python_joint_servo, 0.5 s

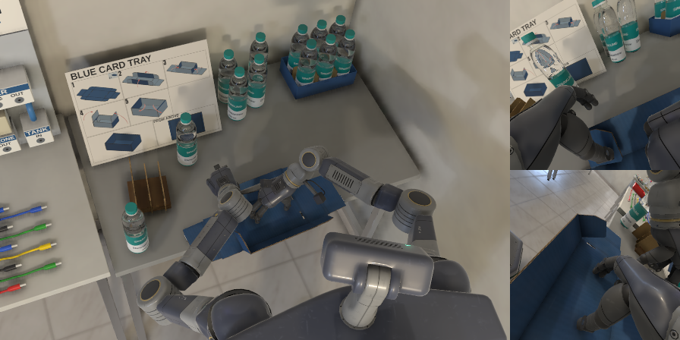R joints 14 68 -83 52 105 -67 -75, 529 12 17, 1 2 -100, -21 98 2, 83, tips 15 -2 124, 24 95 125, 6 97 125, -10 40 66, -21 39 60. L joints 36 49 -79 86 10 -61 72, 618 119 48, 25 -19 -95, -94 -28 -19, 79, tips 16 3 124, 24 -90 126, 6 -91 126, -10 -40 66, -21 -40 60. Torso joints 537. Base. Camera -326 345 1635, 52 -16 -84, -20 -98 7
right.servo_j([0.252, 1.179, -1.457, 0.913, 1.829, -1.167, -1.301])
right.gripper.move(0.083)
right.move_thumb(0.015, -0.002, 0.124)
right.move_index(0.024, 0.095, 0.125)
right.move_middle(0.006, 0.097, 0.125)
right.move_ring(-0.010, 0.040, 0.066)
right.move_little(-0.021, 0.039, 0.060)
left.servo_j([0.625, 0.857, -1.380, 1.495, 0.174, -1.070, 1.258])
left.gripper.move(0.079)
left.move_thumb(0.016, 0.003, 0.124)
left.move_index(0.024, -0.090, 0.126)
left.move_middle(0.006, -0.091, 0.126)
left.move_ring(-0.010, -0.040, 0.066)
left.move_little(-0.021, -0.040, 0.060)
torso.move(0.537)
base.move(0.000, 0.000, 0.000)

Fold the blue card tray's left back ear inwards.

right.servo_j([0.246, 1.167, -1.467, 0.897, 1.819, -1.160, -1.300])
right.gripper.move(0.064)
right.move_thumb(0.016, 0.013, 0.126)
right.move_index(0.023, 0.087, 0.126)
right.move_middle(0.006, 0.089, 0.125)
right.move_ring(-0.010, 0.040, 0.063)
right.move_little(-0.020, 0.039, 0.057)
left.servo_j([0.733, 0.936, -1.336, 1.637, 0.315, -1.172, 1.158])
left.gripper.move(0.071)
left.move_thumb(0.016, -0.004, 0.124)
left.move_middle(0.007, -0.090, 0.126)
left.move_little(-0.021, -0.040, 0.059)
